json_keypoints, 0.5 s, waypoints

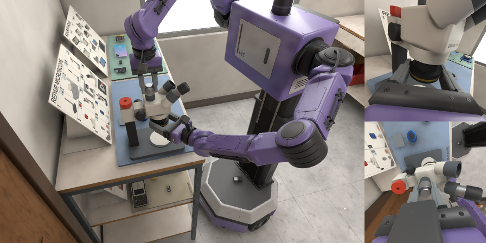R 520 -58 1121, 0 0 -100, -96 27 0, 31. L 496 -53 970, 42 -91 0, -91 -42 0, 70. Base. Camera 739 575 1607, -34 -63 -70, -88 48 0
{"right": {"points": [520.2, -58.6, 1240.8, 544.1, -65.3, 1120.7, 495.2, -51.5, 1120.9]}, "left": {"points": [445.7, 56.4, 970.2, 455.2, -71.5, 970.0, 537.1, -33.5, 969.7]}, "base": [0.0, 0.0, 0.000]}

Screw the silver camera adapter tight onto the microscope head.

{"right": {"points": [520.6, -58.7, 1241.5, 550.2, -67.0, 1121.3, 489.8, -50.0, 1121.6]}, "left": {"points": [446.1, 56.2, 969.7, 450.1, -74.2, 969.8, 542.9, -31.3, 969.8]}}
